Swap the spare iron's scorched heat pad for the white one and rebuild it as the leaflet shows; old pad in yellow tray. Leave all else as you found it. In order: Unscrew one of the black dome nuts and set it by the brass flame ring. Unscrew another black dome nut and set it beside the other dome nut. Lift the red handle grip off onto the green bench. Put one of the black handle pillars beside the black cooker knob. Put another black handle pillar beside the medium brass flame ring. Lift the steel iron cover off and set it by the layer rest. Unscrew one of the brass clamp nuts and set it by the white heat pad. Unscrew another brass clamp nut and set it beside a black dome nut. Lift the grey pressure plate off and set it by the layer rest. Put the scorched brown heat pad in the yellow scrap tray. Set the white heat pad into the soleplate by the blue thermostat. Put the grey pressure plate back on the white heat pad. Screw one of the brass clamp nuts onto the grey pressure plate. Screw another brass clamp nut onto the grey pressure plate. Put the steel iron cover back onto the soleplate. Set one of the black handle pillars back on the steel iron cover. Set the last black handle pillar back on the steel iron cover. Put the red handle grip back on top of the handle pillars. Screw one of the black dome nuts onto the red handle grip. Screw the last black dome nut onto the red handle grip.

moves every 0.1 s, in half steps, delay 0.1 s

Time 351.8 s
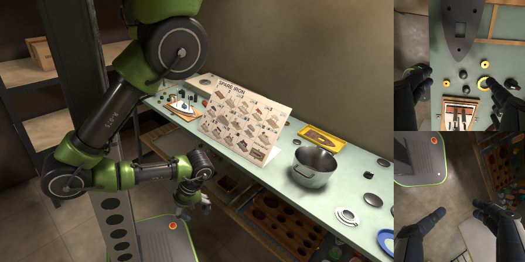C536 R509684378529595511589469534050t500466646i512532647m488532647e431604347 L437674613501600499570500572099t500559646i512442647m488443647e444617519

L414520574504498502500
R502500498 L431516556
L452510538
L475504519
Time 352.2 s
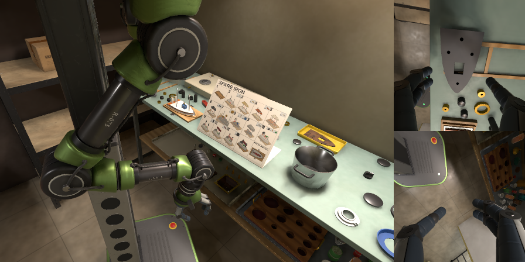C536 R509684378529595511589469534050t500466646i512532647m488532647e431604348 L423678626501600500569500572099t500559646i512442647m488443647e436607533

hold
hold
L502498500
hold
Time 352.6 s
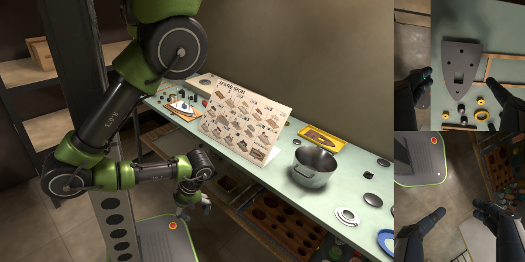C536 R509684378529595511589469534050t500466646i512532647m488532647e431604348 L421678627500600500569500573099t500559646i512442647m488443647e435605534

hold
hold
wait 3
L502496496
hold
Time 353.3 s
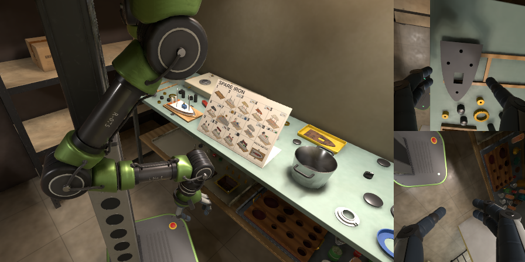C536 R509684378529595511589469534050t500466646i512532647m488532647e431604348 L421679627500600500569500573099t500559646i512442647m488443647e435605534

hold
L500498498
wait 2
L500512498
L500528498
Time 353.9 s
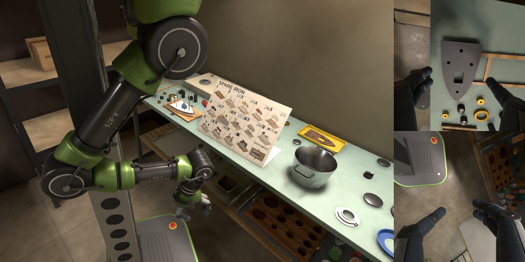C536 R509684378529595511589469534050t500466646i512532647m488532647e431604348 L421678627500600500569500573099t500559646i512442647m488443647e435605534

L500544498
L500548498t500496500i500503500m500504500
L500544498t500495500i500504500m500505500
L502534500i500504500m500505500
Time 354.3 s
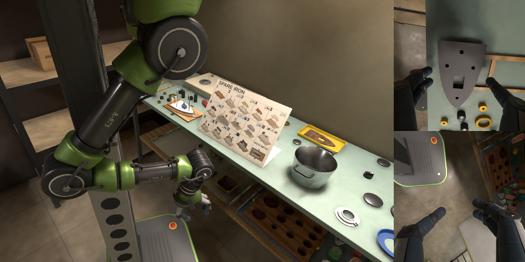C536 R509684378529595511589469534050t500466646i512532647m488532647e431604348 L421686627500600500569500573096t500557646i512443647m488444647e434603537

L502520498t500495500i500504500m500505500
L502508498500498502500t500495500i500504500m500505500
Lt500495500i500504500m500505500
L500498498500500500500t500495500i500505500m500505500
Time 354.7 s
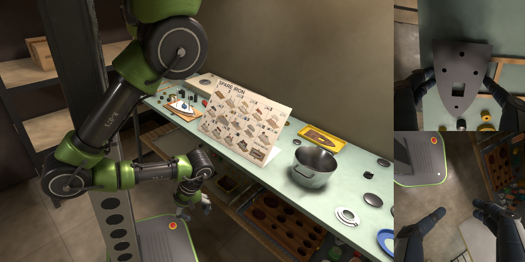C536 R509684378529595511589469534050t500466646i512532647m488532647e431604348 L421690627500600500568500573085t500552646i512448647m488450647e434601538

Lt500495500i500505500m500505500
Lt500499500i500501500m500501500
Lt500488500i500508500m500509500
Lt500476497i500518499m500518499
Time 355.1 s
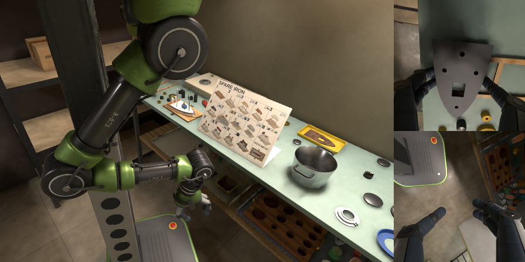C536 R509684378529595511589469534050t500466646i512532647m488532647e431604348 L421690627500600500569500573079t500548645i512451646m488453647e434601539

Lt500467494i500525498m500525497
hold
Lt500468494i500527498m500527497
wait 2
L502484496
L507468490
L517444477
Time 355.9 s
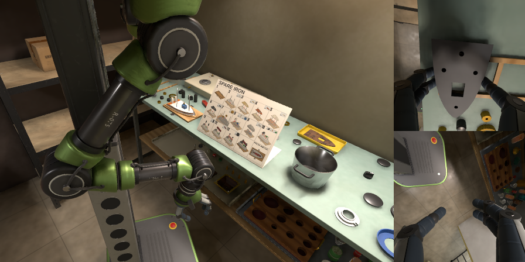C536 R509684378529595511589469534050t500466646i512532647m488532647e431604348 L421689627500600500569500573078t500547645i512450647m488453647e434603537

L530426462
L545418440
L556412425500502500500
L562416415
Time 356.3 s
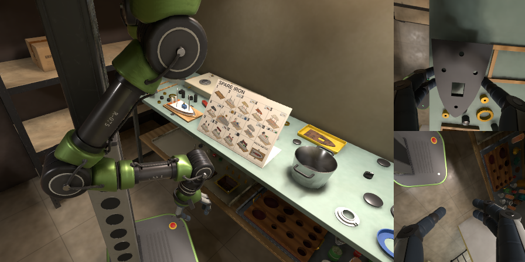C536 R509684378529595511589469534050t500466646i512532647m488532647e431604348 L425680622500600500569500573078t500547645i512450647m488453647e439612527

L565424411500502500500
L567432409500502500500
L571438408
R500500498 L571442408500504500500
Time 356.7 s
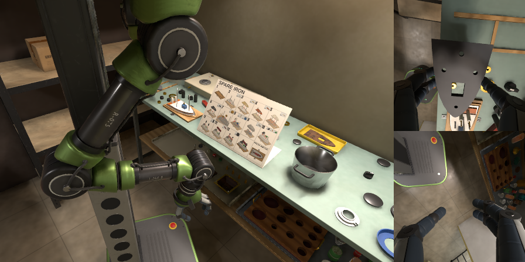C536 R509684378529595511589469534050t500466646i512532647m488532647e431604348 L436667607500600500569500572078t500547645i512450647m488453647e446621511

L573446406
L573450404
L573452402498502500500
L573456402498502500500
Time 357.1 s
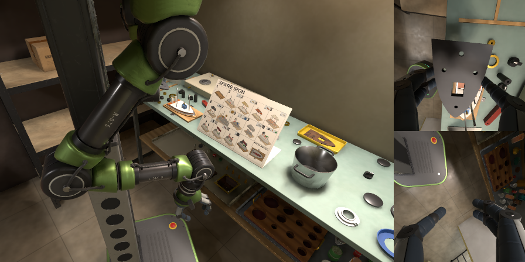C536 R509684378529595511589469534050t500466646i512532647m488532647e431604347 L449658590500600501571500571078t500547645i512450647m488453647e451626496

L573462404498504498500
L571472408
L562480417
L545494438500502500500
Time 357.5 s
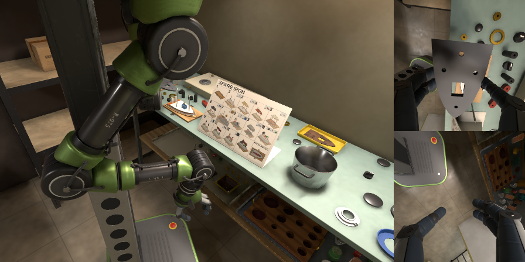C536 R509684378529595511589469534050t500466646i512532647m488532647e431604347 L461652574500600500572500570078t500547645i512450647m488453647e454628482

L530504460
hold
L506502492
hold
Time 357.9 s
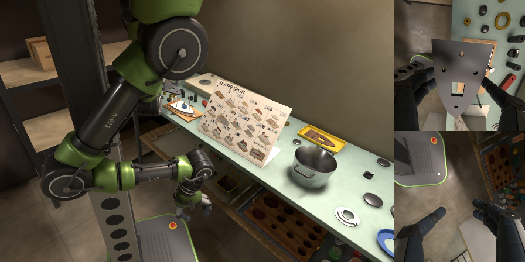C536 R509684378529595511589469534050t500466646i512532647m488532647e431604347 L468652565500600500572500569078t500547645i512450647m488453647e455629473

hold
hold
hold
hold
L518498505
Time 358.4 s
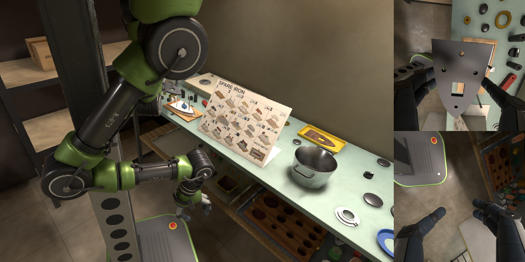C536 R509684378529595511589469534050t500466646i512532647m488532647e431604347 L468652565500600500572500569078t500547645i512450647m488453647e455629473

L539500512
L567504523498500500500
L585506530
L579504528
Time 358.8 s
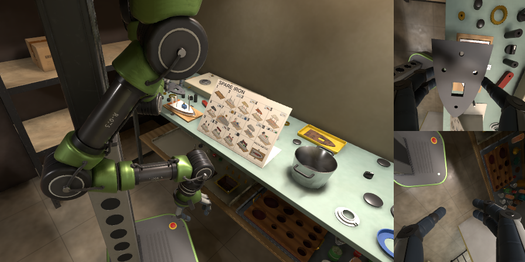C536 R509684378529595511589469534050t500466646i512532647m488532647e431604347 L477654569500600499572501569078t500547645i512450647m488453647e455629477

L561504519
L534502510500498498500
L514502503
L502502500
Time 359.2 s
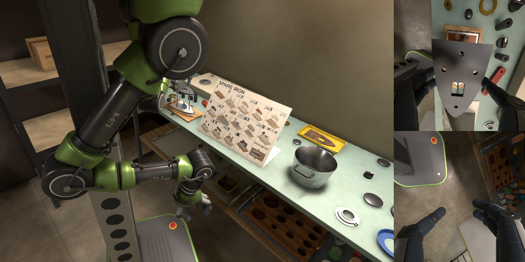C536 R509684378529595511589469534050t500466646i512532647m488532647e431604347 L485655571500600498572501570078t500547645i512450647m488453647e456629480

L500504498
L500506498
L500506498
L500506498
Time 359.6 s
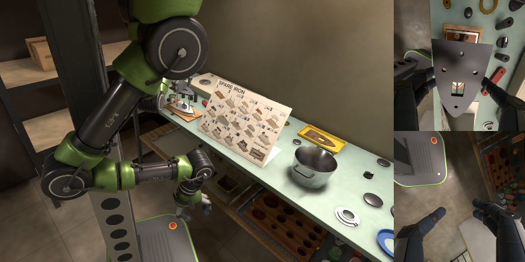C536 R509684378529595511589469534050t500466646i512532647m488532647e431604347 L485657572500600498572501570078t500547645i512450647m488453647e456629480

L500504498
L500502498
hold
hold
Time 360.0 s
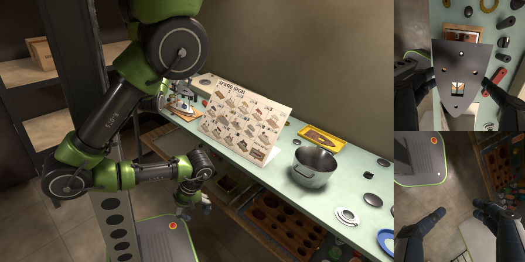C536 R509684378529595511589469534050t500466646i512532647m488532647e431604347 L485658572500600498572501570078t500547645i512450647m488453647e456629480

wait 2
L498512498
L498530498
L498548496
L500556498
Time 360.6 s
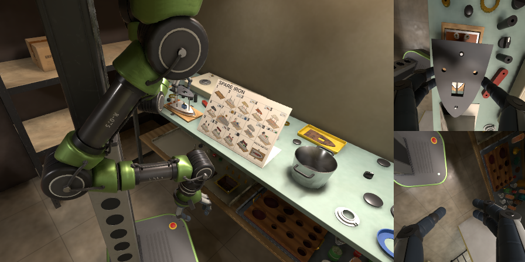C536 R509684378529595511589469534050t500466646i512532647m488532647e431604347 L485662572500600498572501570078t500547645i512450647m488453647e455629478

L500560498
L500560498
L500554498
L500544498
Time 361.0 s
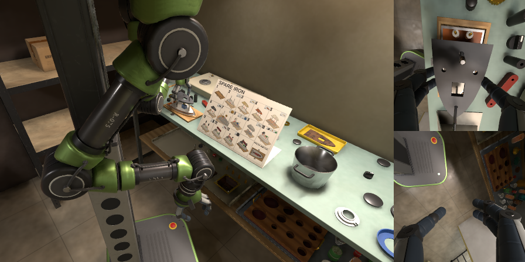C536 R509684378529595511589469534050t500466646i512532647m488532647e431604347 L485673571500600498572501570078t500547645i512450647m488453647e455629476

L500526498
hold
hold
hold
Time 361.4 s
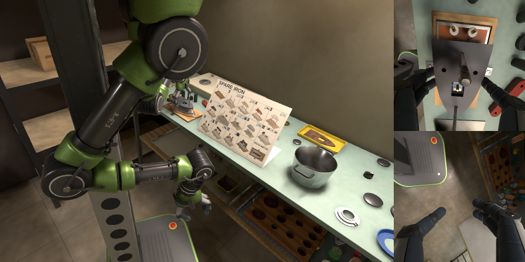C536 R509684378529595511589469534050t500466646i512532647m488532647e431604347 L485678571500600498572501570078t500547645i512450647m488453647e455629476

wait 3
L498498498
L498502498
L498504498
L500504498
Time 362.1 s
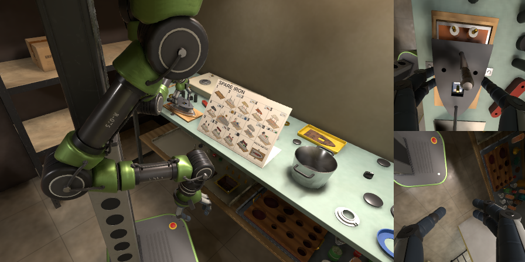C536 R509684378529595511589469534050t500466646i512532647m488532647e431604347 L485679571500600498572501570078t500547645i512450647m488453647e455629476

L500502498
hold
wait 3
L500500498
L500506498
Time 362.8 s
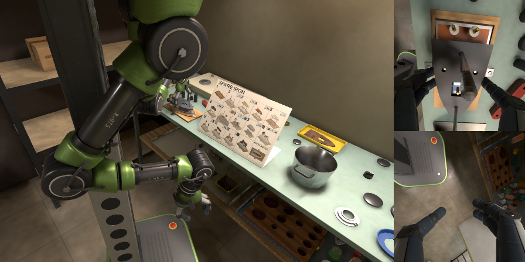C536 R509684378529595511589469534050t500466646i512532647m488532647e431604347 L485680571500600498572501570078t500547645i512450647m488453647e455629476

L500512498
L500514498
L500512498
L500510498
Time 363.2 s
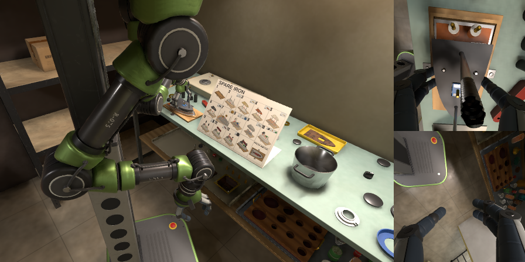C536 R509684378529595511589469534050t500466646i512532647m488532647e431604347 L485683571500600498572501570078t500547645i512450647m488453647e455629475

hold
L500500500
hold
hold
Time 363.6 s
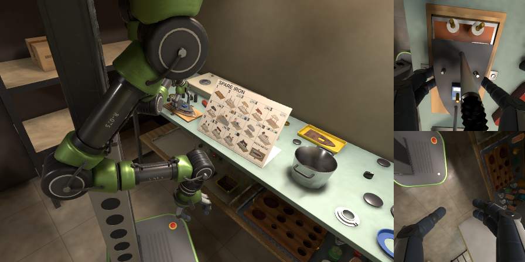C536 R509684378529595511589469534050t500466646i512532647m488532647e431604347 L485684571500600498572501570078t500547645i512450647m488453647e455629475

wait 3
L498496498
hold
hold
L500500498t500484499i500514500m500514499
Lt500499500i500500501m500500501
Lt500502500i500498500m500498500
L500496498t500503500i500497500m500497500
L500482498t500503500i500497500m500497500
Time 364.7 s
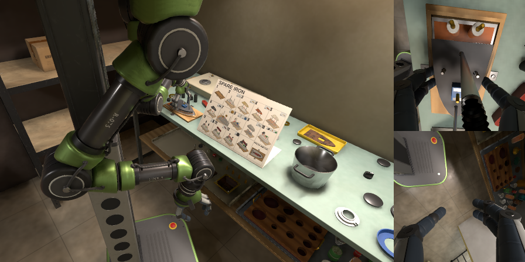C536 R509684378529595511589469534050t500466646i512532647m488532647e431604347 L485684571500600499572501570083t500550645i512448647m488451647e455629475

L500460500t500509500i500493500m500493500
L498426500t500509500i500493500m500493500
L498398502i500497499
L494378508500502500500t500503500
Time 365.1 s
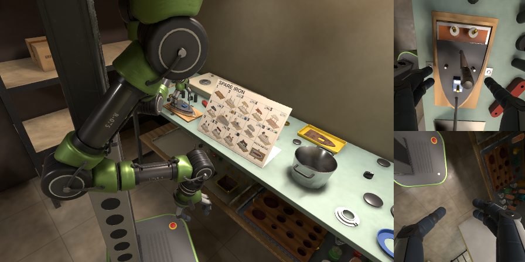C536 R509684378529595511589469534050t500466646i512532647m488532647e431604347 L485674572501600499572500570098t500558645i512442647m488444647e455629476

L487376519500504500500t500494501i500503500m500504500
L474388539500506500500t500487500i500511500m500511500
L463410558500508500500i500513500m500511500
L450446582500512500500t500489500i500512500m500511500
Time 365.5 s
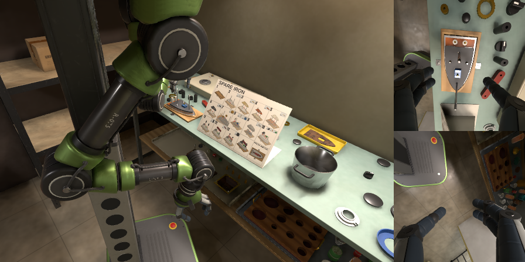C536 R509684378529595511589469534050t500466646i512532647m488532647e431604347 L481654577501600499574500567081t500549645i512450647m488452647e456628486

L439482597500514500500t500488500i500512500m500511500
L432514605500516500500t500488500i500512500m500512500
L432536605502516500500t500488500i500512500m500512500
L435554601502516500500t500488500i500512500m500512500
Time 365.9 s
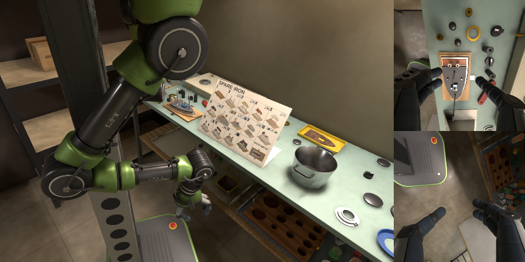C536 R509684378529595511589469534050t500466646i512532647m488532647e431604347 L470654595501600499580500560055t500536645i512464647m488464647e455625503

L437564597502514502500t500488500i500512500m500512500
L439572593502514502500t500497499i500502499m500503499
L441576591502512500500t500488497i500510498m500510498
L446578583502512500500t500499500i500502500m500501500
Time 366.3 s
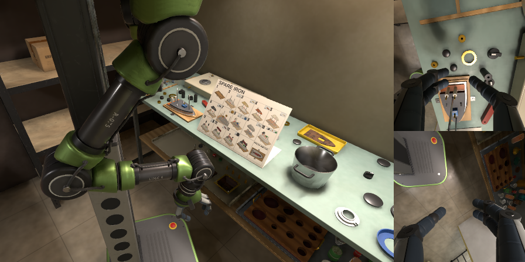C536 R509684378529595511589469534050t500466646i512532647m488532647e431604347 L461665610500600499584501554037t500527645i512472646m488473647e452620514

L452574576504512500500t500488497i500509498m500509498
L463558556t500502502i500500501m500501501
L474540539504506500500t500494499i500505500m500505499
L487520519t500505502i500499501m500498501
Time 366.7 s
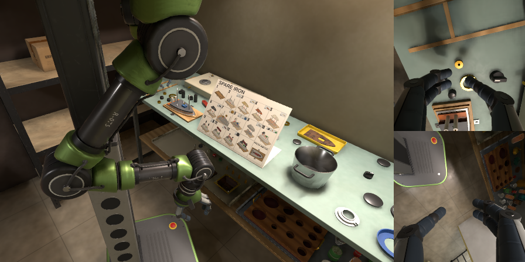C536 R509684378529595511589469534050t500466646i512532647m488532647e431604347 L453677623500600500587500549025t500520644i512478645m488478646e448612528

hold
Li500498501m500498501
L500500498
hold
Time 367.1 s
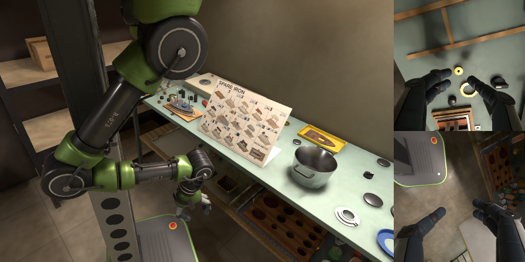C536 R509684378529595511589469534050t500466646i512532647m488532647e431604348 L452679625500600501588499548029t500524645i512477646m488477646e447610531

hold
hold
L502512496
L502526494
L502542494498500502500
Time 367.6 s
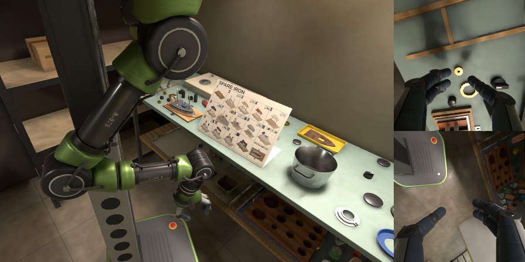C536 R509684378529595511589469534050t500466646i512532647m488532647e431604347 L452680624500600501588499548030t500524646i512477647m488477647e447610531

L502548496t500496500i500505500m500504500
L500544498t500495500m500505500
L500534498t500495500i500506500m500505500
L500520498t500495500i500506500m500505500
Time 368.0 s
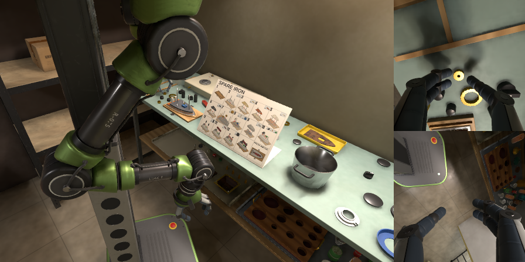C536 R509684378529595511589469534050t500466646i512532647m488532647e431604347 L452688624499600499588501548023t500520646i512480647m488480647e447608534

Lt500495500i500506500m500505500
Lt500495500i500506500m500505500
Lt500499500i500501500m500501500
Lt500496498i500503498m500503498
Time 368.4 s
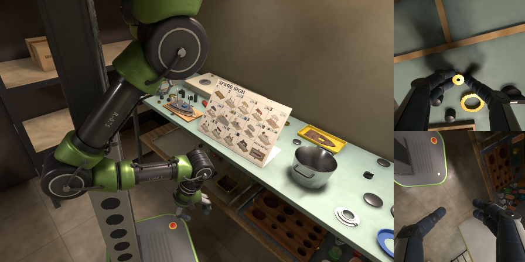C536 R509684378529595511589469534050t500466646i512532647m488532647e431604347 L452690624500600500588500548016t500517646i512485648m488484647e447607534

Lt500492496i500506497m500506497
Lt500490496i500508497m500508497
hold
hold
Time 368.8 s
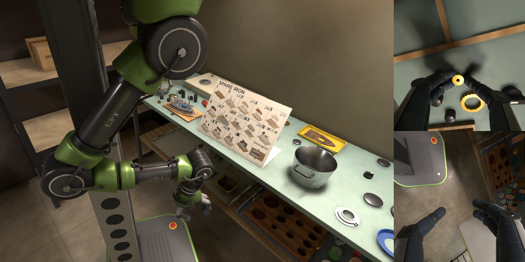C536 R509684378529595511589469534050t500466646i512532647m488532647e431604347 L452690624500600500588501548014t500516645i512486646m488484646e447607534

L502480496500502500500
L509464490500506500500
L525444475502522498500
L544440456500540498500
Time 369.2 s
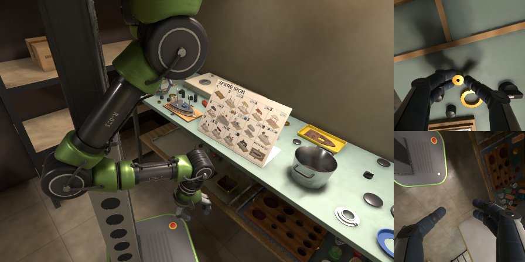C536 R509684378529595511589469534050t500466646i512532647m488532647e431604347 L453685623500600500590500544014t500516645i512486646m488484646e448610531

L559446441500554500500
L565462435500558500500
L557480445500550500500
L542490460500536500500
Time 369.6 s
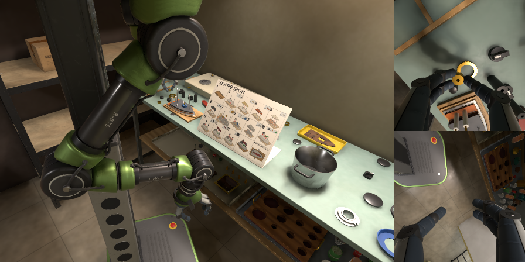C536 R509684378529595511589469534050t500466646i512532647m488532647e431604347 L464678613500600501599500513014t500516645i512486646m488484646e452615524

L521496479500520500500
L509498490
L502498496498502498500
hold
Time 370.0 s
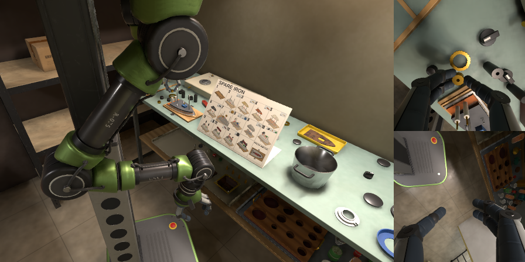C536 R509684378529595511589469534050t500466646i512532647m488532647e431604347 L466678610500600501600500504014t500516645i512486646m488484646e453616523

hold
hold
R500496498 L500494498
R500486498e500486498 L500484498e500486500
R500470498e500470498 L500466498e500470500
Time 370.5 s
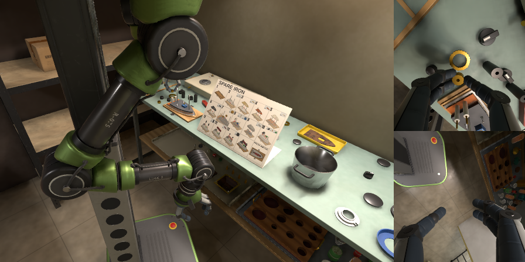C536 R509684378529595511589469534050t500466646i512532647m488532647e431604347 L466678610501600500600499505014t500516645i512486646m488484646e453615523

R500452498e500454500 L500450498e500454500
R500440498e498448498 L500436498e500448500
R500438498e498446498 L500436498e500448500
R500444498e500448498 L500442498e500448500
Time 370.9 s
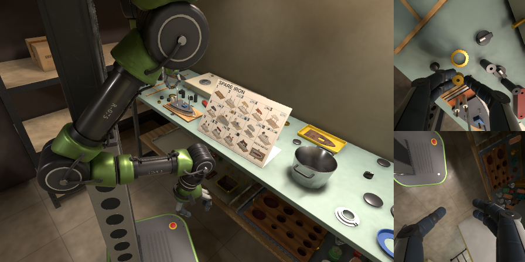C536 R509675378529595511589469534050t500466646i512532647m488532647e431595347 L466669610501600500600499505014t500516645i512486646m488484646e453607523

R500450498e500448500 L500448498e500448500
R500450498e500448500 L500448498e500448500
R500450498e500448500 L500448498e500448500
R500450498e500448498 L500448498e500448500
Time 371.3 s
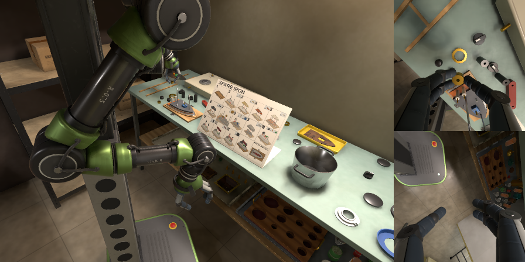C536 R509666378529595511589469534050t500466646i512532647m488532647e431586347 L466659610501600500600499505014t500516645i512486646m488484646e453598523

R500450498e500448498 L500448498e500448500
R500456498e502450500 L500454498e500448500
R500470498e502460500 L500468498e500456502
hold
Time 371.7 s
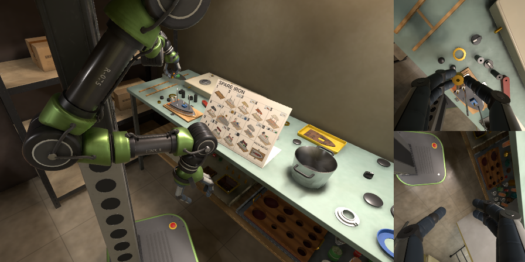C536 R509657378529595511589469534050t500466646i512532647m488532647e431577347 L466651610501600500600499505014t500516645i512486646m488484646e453589523

hold
hold
hold
L500496498
hold
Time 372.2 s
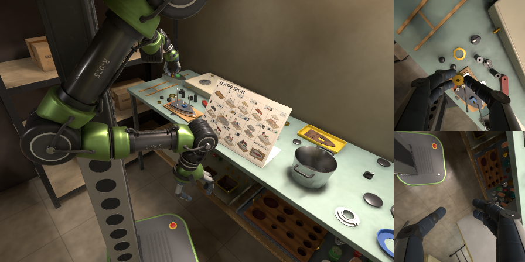C536 R509656378529595511589469534050t500466646i512532647m488532647e431577347 L466650610501600500600499505014t500516645i512486646m488484646e453588523

L504494492
L511492479
L526488459500502500500
L541486436500508500500
L554486417500520502500
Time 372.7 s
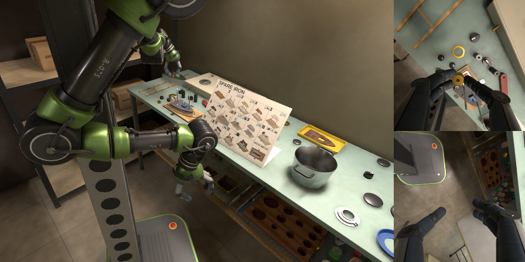C536 R509656378529595511589469534050t500466646i512532647m488532647e431577347 L468649608501600500600499504014t500516645i512486646m488484646e453590520

L561490405500536502500
L559496407500552500500
L552504421500564500500
L541512436502570500500
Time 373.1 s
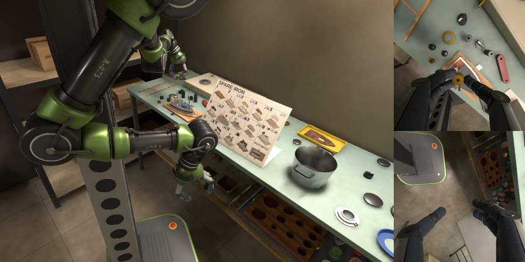C536 R509656378529595511589469534050t500466646i512532647m488532647e431577347 L478648593500600500599501486014t500516645i512486646m488484646e457595509

L533518448506572500500
L526526455512572499500
L524538459516572499500
L520554465512562501500
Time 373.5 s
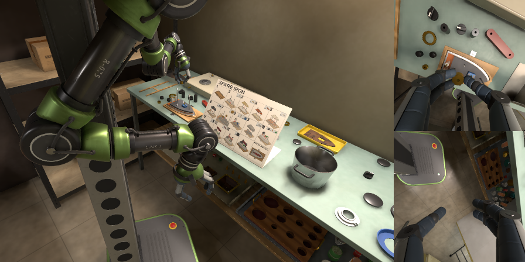C536 R509656378529595511589469534050t500466646i512532647m488532647e431577347 L485651583500600504584502446014t500516645i512486646m488484646e459596504

L513570479500542502500
L507576490490522505500
L502564498484508505500
L500544500486502505500
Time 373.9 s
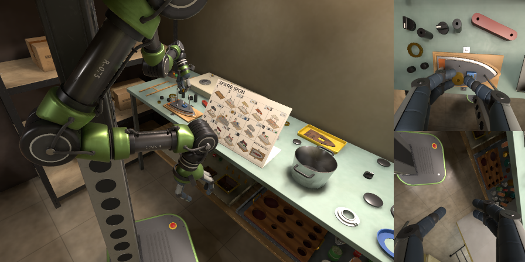C536 R509656378529595511589469534050t500466646i512532647m488532647e431577347 L487664579501600505564504424014t500516645i512486646m488484646e461596506

hold
L500506498
hold
hold
